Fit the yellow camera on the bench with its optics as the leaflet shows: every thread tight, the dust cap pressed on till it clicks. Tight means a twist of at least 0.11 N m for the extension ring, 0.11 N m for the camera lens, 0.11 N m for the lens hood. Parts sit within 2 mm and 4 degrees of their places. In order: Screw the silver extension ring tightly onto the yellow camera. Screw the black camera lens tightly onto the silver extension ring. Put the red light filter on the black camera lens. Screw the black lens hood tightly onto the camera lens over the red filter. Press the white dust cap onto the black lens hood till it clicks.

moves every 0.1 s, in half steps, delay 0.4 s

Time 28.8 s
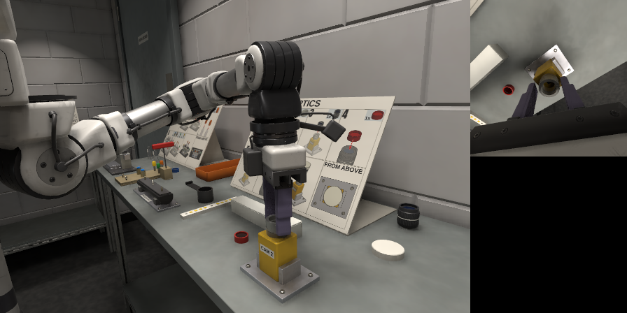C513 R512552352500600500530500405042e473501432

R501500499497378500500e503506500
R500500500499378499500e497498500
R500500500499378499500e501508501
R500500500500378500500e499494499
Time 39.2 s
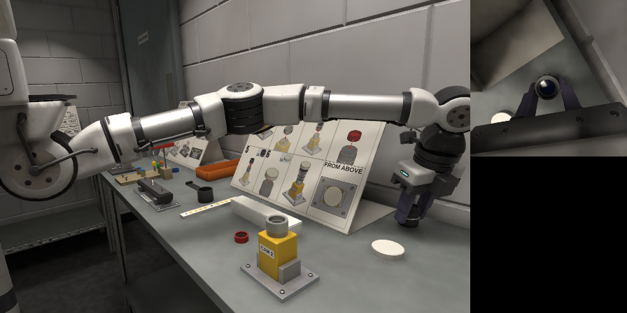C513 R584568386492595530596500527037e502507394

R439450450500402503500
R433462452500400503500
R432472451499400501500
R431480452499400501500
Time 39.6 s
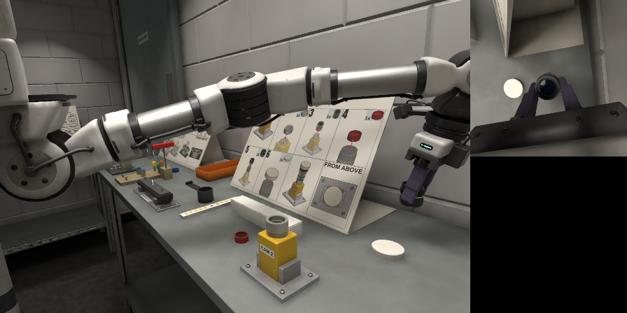C513 R579553378480595522574500567037e503503386

R432484454499400501500
R432484454499398501500e449470578
R432484456499398501500e438458574
R430486458499400501500e435474577
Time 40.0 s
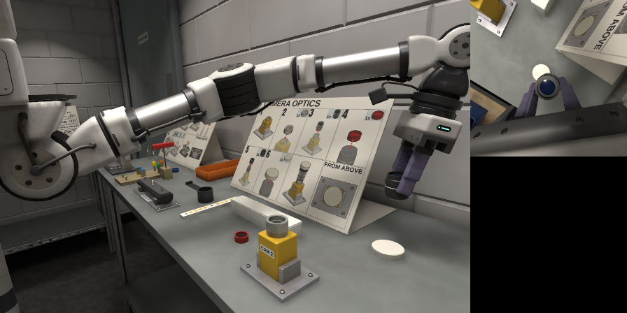C513 R565546368470595503510500599037e499498394

R429486462499400501500e436504584
R425486467499398501500e434518585
R419484473497400500500e422494575
R413482478497402500500e413480564
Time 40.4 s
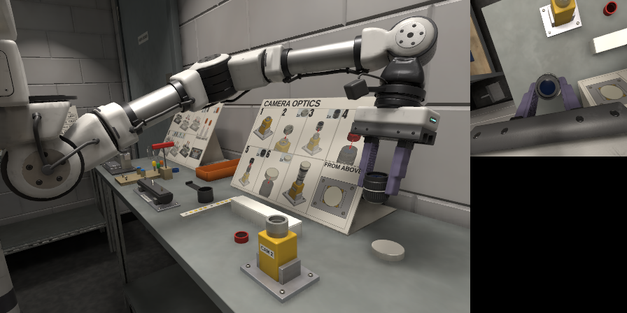C513 R549542357477595480433500574037e485490414

R404482486499416501500e416486556
R401484497499444501500e425500551
R408486505500470500500e432500541
R429490507e447498528
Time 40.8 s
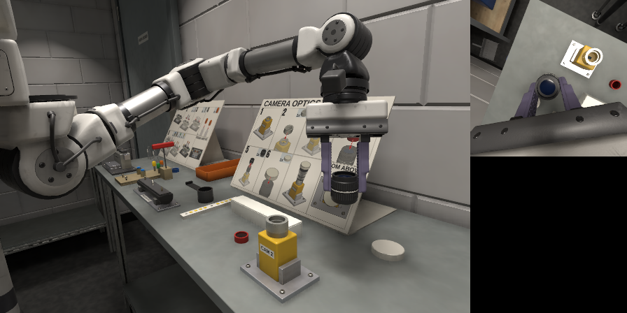C513 R535539351494595470402500519037e474491427

R454494506
R480498505
hold
hold
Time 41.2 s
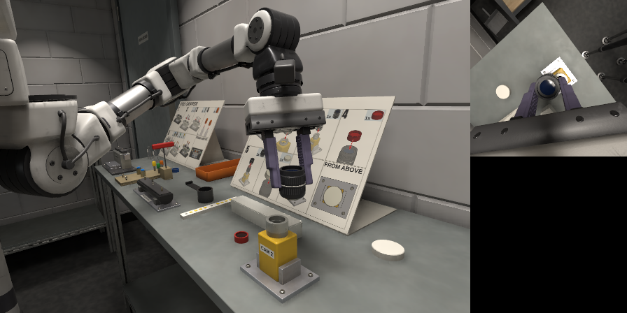C513 R516535351506595470402500482037e458489437

hold
R499518499
R500538497
R501546499
R501540501
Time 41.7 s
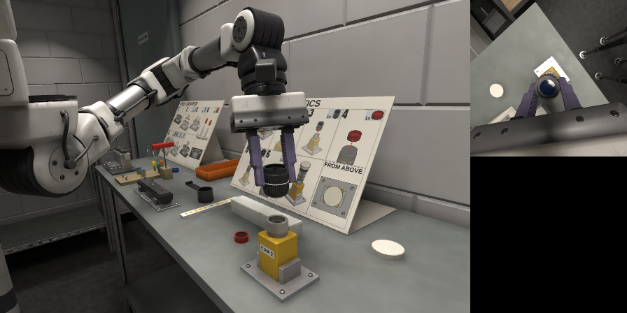C513 R512535352505595470401500483037e454489439

R499526501
R500512500
R500504500
R500504500499502499500
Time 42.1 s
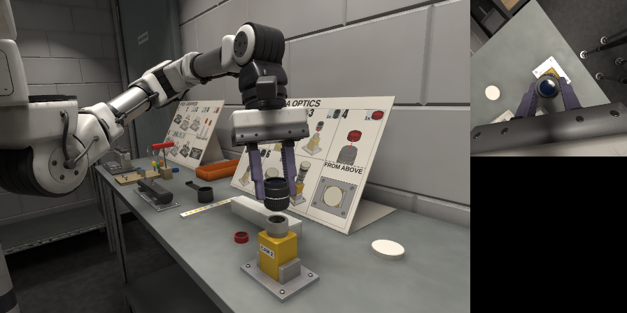C513 R512541351505595470401500483037e454490440

R500504500499514499500
R501504499500530500500
R501504499500538500500
R501504499500538500500
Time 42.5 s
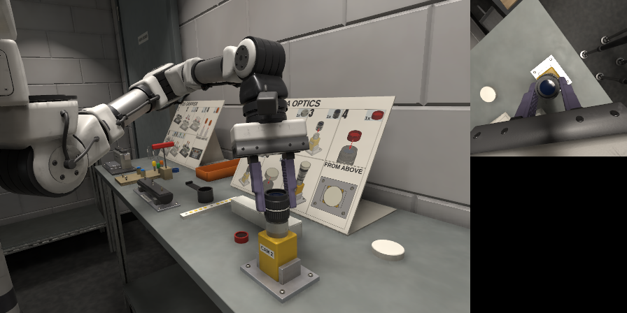C513 R512545352505595470401500483037e454492440

R500504500500538500500e524528497
R500502500500538500500
R500502500500538500500
R500502500500536500500
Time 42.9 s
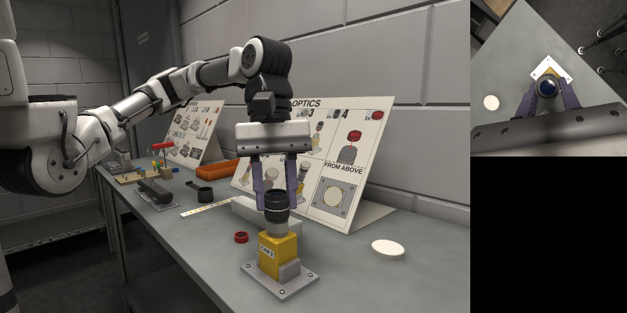C513 R512545352499595469400499500037e457495440

R500498500500524500500
R500494500
hold
hold
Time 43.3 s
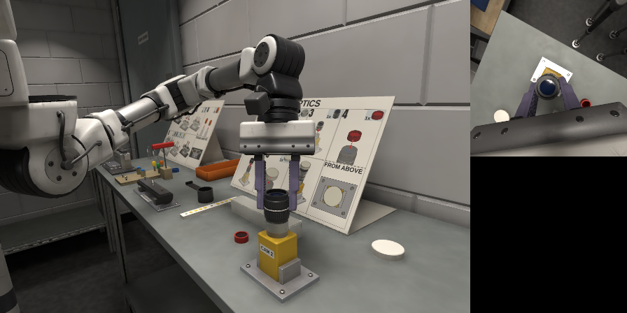C513 R512545352491595470404500527037e462500439

R500498500500500500515
R500500500500500500509
hold
R500502500
hold
